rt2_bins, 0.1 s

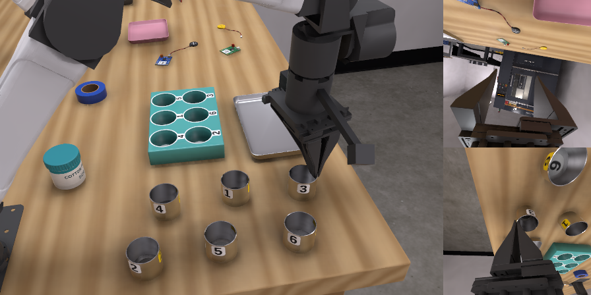R 514 -254 38, -1 9 -100, -97 -26 -1, 2. L 352 300 109, 83 -20 -51, 22 98 -2, 75. Camera 330 -669 439, 10 77 -63, 99 -16 -4

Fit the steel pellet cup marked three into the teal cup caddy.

0 128 128 128 128 128 128 255 128 128 128 128 128 128 0
